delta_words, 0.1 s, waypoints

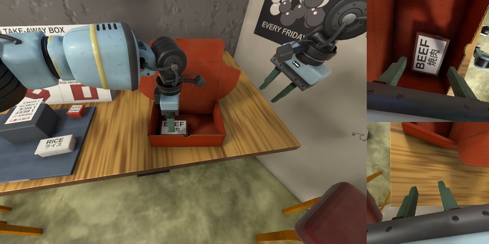R 256 275 345, -19 97 18, -49 -25 84, 41. L -38 370 327, -1 100 0, 1 0 -100, 82. Base. Head 0 50. Camera 457, 0 77 64, 100 0 0

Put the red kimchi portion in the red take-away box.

R right 0 L left 24 up 36 away 4 tipaway 0 B500500500 E498500
